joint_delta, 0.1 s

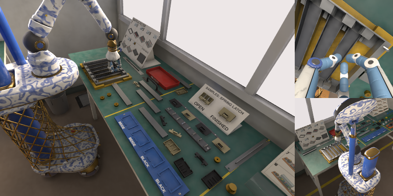R joints -14 34 -23 119 27 33 58, 452 -30 54, -2 3 -100, 4 -100 -3, 11, tips 0 -14 147, 11 7 146, -11 7 147. Torso joints 592. Base. Camera 89 -990 677, 43 62 -66, 85 -53 6

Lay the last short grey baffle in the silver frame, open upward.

R435498506461455532512501t500500499i501500500m500500500 B500500500
